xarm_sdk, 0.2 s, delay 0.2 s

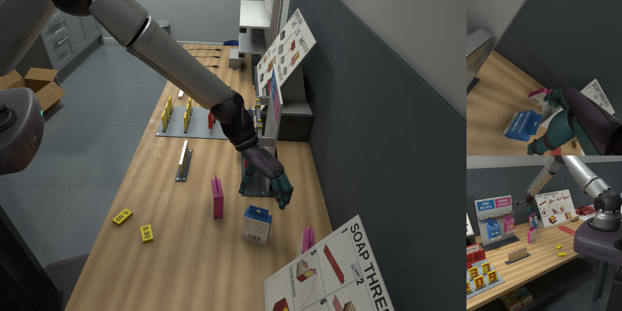R 647 -263 155, -17 -21 -96, 78 -62 0, 90, tips 15 -6 124, 21 99 125, 4 99 126, -12 100 122, -28 98 106. Camera 382 -717 702, 29 72 -63, 94 -34 4
arm.set_servo_cartesian([646.9, -263.3, 155.0, 180.0, 15.9, 51.7])
arm.set_gripper_position(795)
arm.move_thumb(15.0, -5.7, 124.4)
arm.move_index(21.1, 99.0, 125.4)
arm.move_middle(4.2, 99.3, 125.6)
arm.move_ring(-12.3, 99.7, 121.6)
arm.move_little(-27.7, 97.8, 105.7)

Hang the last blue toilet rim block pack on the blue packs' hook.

arm.set_servo_cartesian([646.6, -262.0, 154.6, 180.0, 15.9, 51.6])
arm.set_gripper_position(815)
arm.move_thumb(15.0, -7.7, 124.4)
arm.move_index(21.6, 101.0, 125.4)
arm.move_middle(4.2, 100.4, 125.6)
arm.move_ring(-12.3, 89.2, 121.1)
arm.move_little(-27.3, 95.7, 106.5)
